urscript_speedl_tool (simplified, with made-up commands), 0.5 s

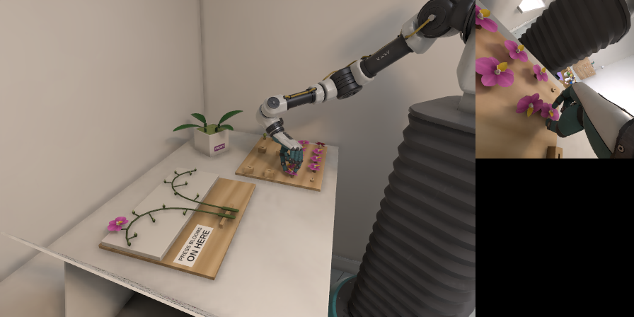R 206 492 872, -3 95 -31, 86 -14 -49, 13, tips 15 27 125, 16 67 125, 6 44 74, -9 40 65, -21 39 60. Base. Camera 1333, 1 46 89, 100 -2 0

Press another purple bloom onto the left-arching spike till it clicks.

speedl(in_tool([-0.001, 0.000, 0.007, -0.01, 0.01, 0.02]), a=5)
rq_move(240)
set_thumb([0.000, 0.012, 0.000])
set_index([0.000, -0.007, 0.000])
set_middle([0.000, 0.000, 0.000])
set_ring([0.000, 0.000, 0.000])
set_little([0.000, 0.000, 0.000])
set_base([0.000, 0.000, 0.000])
